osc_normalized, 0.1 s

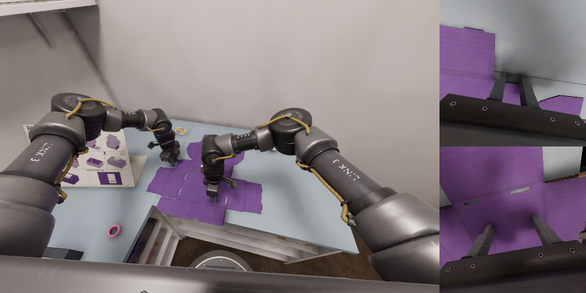R 426 41 15, 0 0 -100, -99 14 0, 75. L 584 274 13, 1 1 -100, 98 -22 1, 26. Base. Head 3 48. Camera 126 4 662, 67 3 -74, 5 -100 0

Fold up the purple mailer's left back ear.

[0.000, 0.000, 0.000, 0.000, 0.000, 0.000, -0.38, -0.002, 0.000, 0.002, -0.019, -0.060, -0.004, 0.53, 0.000, 0.000, 0.000, 0.000, 0.000]
